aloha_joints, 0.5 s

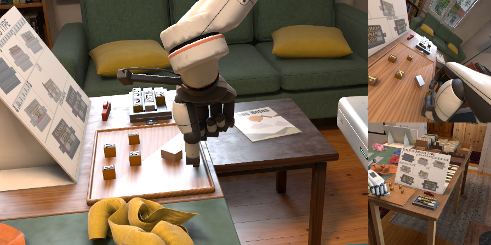R joints -31 25 105 -57 90 114, 520 137 24, 0 0 -100, -7 -100 0, 10, tips 24 44 155, 25 89 157, 9 62 105, -14 57 93, -30 56 85. Torso joints 430. Camera 503 997 474, 4 -91 -40, -100 -2 -5
[-0.545, 0.443, 1.838, -0.994, 1.566, 1.984, 0.08, 0.024, 0.044, 0.155, 0.025, 0.089, 0.157, 0.009, 0.062, 0.105, -0.014, 0.057, 0.093, -0.030, 0.056, 0.085, 0.430]

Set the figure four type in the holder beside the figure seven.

[-0.544, 0.446, 1.842, -0.992, 1.554, 1.995, 0.02, 0.024, 0.048, 0.154, 0.025, 0.083, 0.157, 0.009, 0.062, 0.104, -0.014, 0.058, 0.093, -0.030, 0.056, 0.084, 0.431]
